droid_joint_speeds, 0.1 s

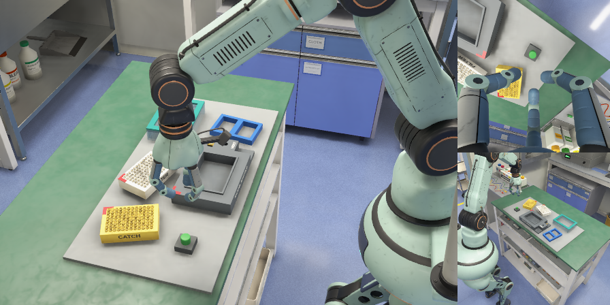R joints -23 17 99 -4 57 -64, 436 189 184, 0 0 -100, 1 100 0, 31, tips 0 -30 145, 17 10 145, -17 10 145. Torso joints 273. Base. Camera 137 881 901, 21 -74 -64, -96 -27 -1

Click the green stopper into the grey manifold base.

[0.02, 0.24, 0.17, -0.02, -0.41, 0.01, 0.91, 0.000, 0.095, -0.032, -0.118, -0.068, -0.059, 0.118, -0.068, -0.059, 0.000, 0.000, 0.000, 0.00]
